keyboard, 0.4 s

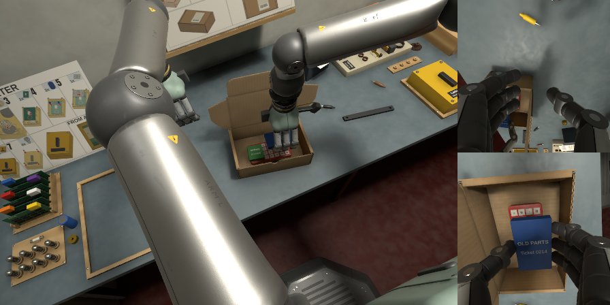R 83 657 437, 0 100 1, 17 1 -98, 44, tips 0 -32 144, 23 30 146, 0 30 146, -23 30 146. L -179 569 483, 20 98 1, -21 4 98, 35, tips 0 27 145, 23 -25 147, 0 -26 147, -23 -26 147. Base. Camera 763, -9 85 51, 99 11 0

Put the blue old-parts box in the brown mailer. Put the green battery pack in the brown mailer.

R> a3 f36 w11 x15
